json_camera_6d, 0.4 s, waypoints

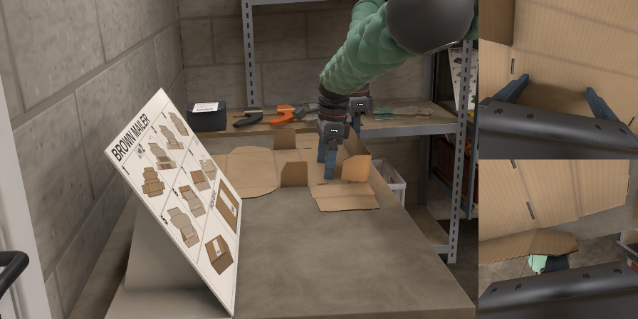R 333 -66 1503, 7 95 32, 1 -32 95, 0. L 212 16 1302, -8 94 32, 0 -32 95, 110. Base. Camera 463, -6 -94 -32
{"right": {"position": [0.333, -0.066, 1.503], "rotation": [-0.998, 0.059, 0.030, 0.009, -0.320, 0.947], "gripper": 0.000}, "left": {"position": [0.212, 0.016, 1.302], "rotation": [-0.997, -0.073, -0.020, 0.004, -0.323, 0.946], "gripper": 0.110}, "base": [0.000, 0.000, 0.000]}

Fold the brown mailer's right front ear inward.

{"right": {"position": [0.286, -0.066, 1.523], "rotation": [-0.998, 0.059, 0.029, 0.009, -0.320, 0.947], "gripper": 0.000}, "left": {"position": [0.212, 0.025, 1.305], "rotation": [-0.997, -0.071, -0.020, 0.004, -0.326, 0.945], "gripper": 0.110}, "base": [0.000, 0.000, 0.000]}
